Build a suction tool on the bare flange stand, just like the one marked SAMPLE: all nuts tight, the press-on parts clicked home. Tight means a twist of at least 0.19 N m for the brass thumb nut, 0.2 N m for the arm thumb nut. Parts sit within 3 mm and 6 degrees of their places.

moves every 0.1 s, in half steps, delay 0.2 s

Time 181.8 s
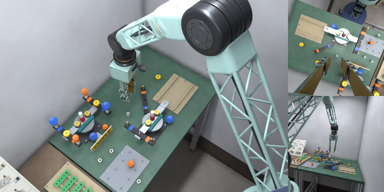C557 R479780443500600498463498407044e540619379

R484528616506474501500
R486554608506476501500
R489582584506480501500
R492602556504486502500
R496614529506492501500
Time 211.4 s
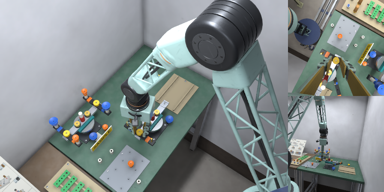C557 R493794397500600500401500513036e541609358

R500500500500418500500
R500500500500418500500
R500500500498416501500
R500500500498416501500
R500500500500418500500
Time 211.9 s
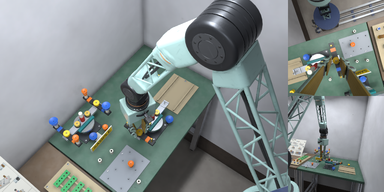C557 R492794397500600500415500447036e541609358

R500500500500418500500
R500500500500418500500
R500500500500418500500
R501500497501418502500
R500500500501418502500
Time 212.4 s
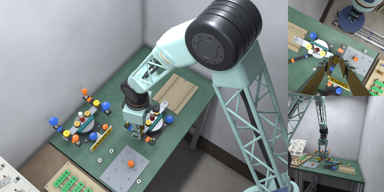C557 R492794397500600499484499401036e541609358

R501500502500418500500
R498500501500416500500
R500500500500418500500
R502500499500418500500
R500500500500418500500
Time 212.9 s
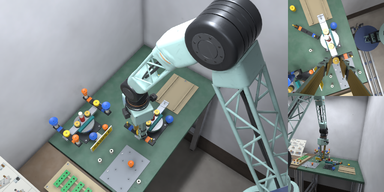C557 R492794397500600499557499418036e541609358

R500500500500418500500
R500500500498418501500
R500500500498418501500
R500500500500418500500
R500500500501418502500
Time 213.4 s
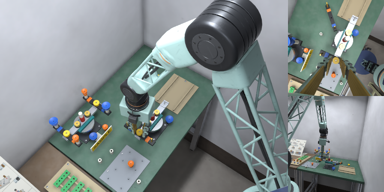C557 R492794397500600499598500480036e541609359

R500500500501432502500
R500500500500456500500
R500500500500478500500
hold
hold
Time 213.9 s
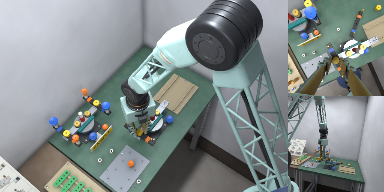C557 R492794396500600500593500538036e541609358

R500500500500500500485
hold
hold
R500500500
hold
